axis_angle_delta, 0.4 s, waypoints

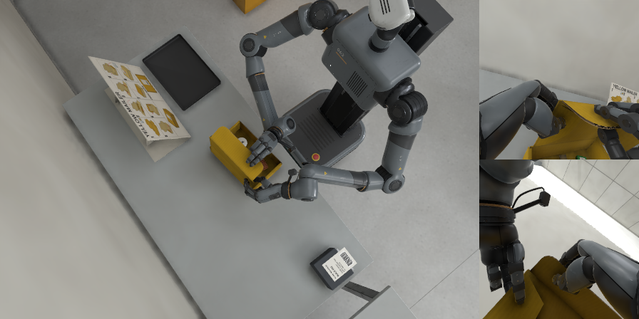R 594 48 258, 98 13 -14, 12 13 98, 0, tips 17 42 122, 24 56 125, 6 54 125, -14 43 56. L 634 89 201, 16 -86 -49, -99 -17 -3, 1, tips 16 -37 122, 24 -55 123, 6 -55 123, -14 -43 56. Base. Camera 792 248 1511, -13 -18 -97, -81 58 0

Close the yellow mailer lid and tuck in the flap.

right position: 0.1 0.0 -2.7; rotation: 0.05 -0.99 0.15 3.2; gripper: 0.1; thumb: 0.3 1.8 -0.8; index: -0.1 -1.3 -0.5; middle: 0.0 -1.2 -0.7; ring: 0.0 -0.1 0.0
left position: 0.2 0.0 -0.2; rotation: -0.01 0.21 0.98 0.8; gripper: 0.0; thumb: 0.0 -1.7 -0.6; index: 0.0 0.7 -0.3; middle: 0.0 0.9 -0.5; ring: 0.0 0.1 0.0
base: 0.0 0.0 0.0
